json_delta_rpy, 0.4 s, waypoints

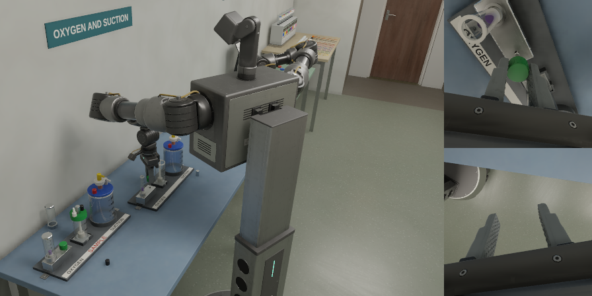R 359 -399 284, 0 0 -100, 75 -66 0, 52. L 472 130 101, 0 0 -100, 98 -22 0, 26. Base. Camera -844 939 1052, 65 -61 -46, -67 -74 6

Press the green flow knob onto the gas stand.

{"right": {"position": {"x": -0.1, "y": 0.0, "z": 0.0}}, "left": {"position": {"x": -1.7, "y": 1.6, "z": -7.5}, "rotation": {"roll": 0.0, "pitch": -0.2, "yaw": -0.2}, "grip": 0.00}}
